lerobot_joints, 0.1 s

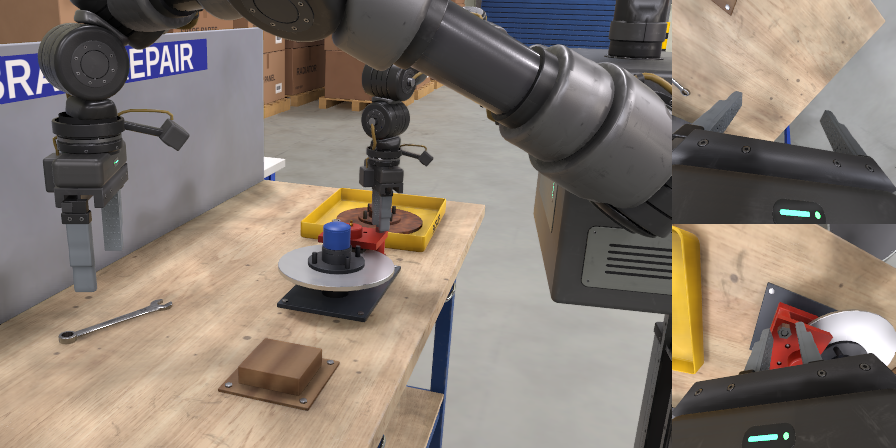R joints 116 57 -126 126 -70 3 128, 410 -382 117, 0 1 -100, -46 89 1, 33. L joints 123 23 -131 72 -74 37 149, 620 312 271, 0 0 -100, -27 96 0, 110. Torso joints 733. Base. Camera 234 946 544, 19 -93 -31, -98 -21 3
{"right_j1.pos": 115.7, "right_j2.pos": 57.3, "right_j3.pos": -126.4, "right_j4.pos": 126.1, "right_j5.pos": -70.3, "right_j6.pos": 2.8, "right_j7.pos": 127.7, "right_grip.pos": 30, "left_j1.pos": 122.7, "left_j2.pos": 22.7, "left_j3.pos": -131.2, "left_j4.pos": 71.6, "left_j5.pos": -74.2, "left_j6.pos": 36.8, "left_j7.pos": 148.9, "left_grip.pos": 100, "t1.pos": 732.9, "forward.pos": 0.0, "left.pos": 0.0, "turn_left.pos": 0.0}

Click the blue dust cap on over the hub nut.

{"right_j1.pos": 114.6, "right_j2.pos": 57.4, "right_j3.pos": -126.5, "right_j4.pos": 125.8, "right_j5.pos": -69.7, "right_j6.pos": 1.7, "right_j7.pos": 127.3, "right_grip.pos": 30, "left_j1.pos": 122.7, "left_j2.pos": 22.8, "left_j3.pos": -131.1, "left_j4.pos": 71.8, "left_j5.pos": -74.2, "left_j6.pos": 36.7, "left_j7.pos": 149.0, "left_grip.pos": 100, "t1.pos": 732.9, "forward.pos": 0.1, "left.pos": 0.0, "turn_left.pos": 0.0}
